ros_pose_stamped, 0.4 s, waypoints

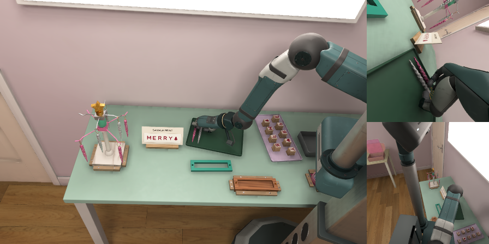R 217 593 6, 37 25 -90, -15 97 21, 6, tips 18 32 106, 18 62 108, 6 43 74. Base. Camera -571 445 872, 66 20 -72, 34 -94 6
pose: {position: {x: 0.2173, y: 0.5931, z: 0.0060}, orientation: {x: -0.052, y: 0.972, z: 0.119, w: 0.195}}
gripper: {position: 0.0061}
thumb: {thumb_x: 0.0179, thumb_y: 0.0318, thumb_z: 0.1062}
index: {index_x: 0.0178, index_y: 0.0625, index_z: 0.1076}
middle: {middle_x: 0.0062, middle_y: 0.0434, middle_z: 0.0737}
base: {forward: 0.0000, left: 0.0000, turn_left: 0.000}

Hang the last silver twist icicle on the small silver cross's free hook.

pose: {position: {x: 0.2172, y: 0.5931, z: 0.0051}, orientation: {x: -0.052, y: 0.972, z: 0.119, w: 0.195}}
gripper: {position: 0.0000}
thumb: {thumb_x: 0.0178, thumb_y: 0.0369, thumb_z: 0.1061}
index: {index_x: 0.0188, index_y: 0.0575, index_z: 0.1076}
middle: {middle_x: 0.0061, middle_y: 0.0436, middle_z: 0.0740}
base: {forward: -0.0001, left: 0.0000, turn_left: 0.000}
